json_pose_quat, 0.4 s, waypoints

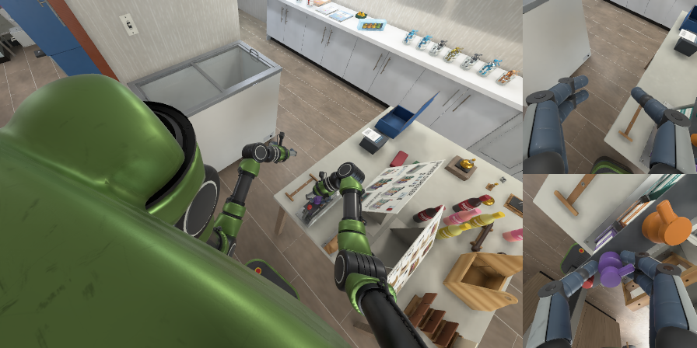R 528 79 171, 0 -1 -100, 69 -72 1, 29, tips 0 -24 144, 12 22 145, -12 22 145. L 576 332 306, 72 27 -64, 35 -94 0, 61, tips 0 39 145, 12 -38 147, -12 -38 146. Base. Camera 86 46 1008, 39 33 -86, 65 -76 0
{"right": {"position": [0.528, 0.079, 0.171], "rotation": [0.005, 0.928, 0.373, -0.003], "gripper": 0.029, "thumb": [0.000, -0.024, 0.144], "index": [0.012, 0.022, 0.145], "middle": [-0.012, 0.022, 0.145]}, "left": {"position": [0.576, 0.332, 0.306], "rotation": [0.075, -0.891, -0.160, -0.417], "gripper": 0.061, "thumb": [0.000, 0.039, 0.145], "index": [0.012, -0.038, 0.147], "middle": [-0.012, -0.038, 0.146]}, "base": [0.000, 0.000, 0.000]}

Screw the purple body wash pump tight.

{"right": {"rotation": [0.000, 0.993, -0.119, -0.002], "index": [0.012, 0.024, 0.146], "middle": [-0.012, 0.023, 0.146]}, "left": {"rotation": [0.076, -0.891, -0.160, -0.417]}}
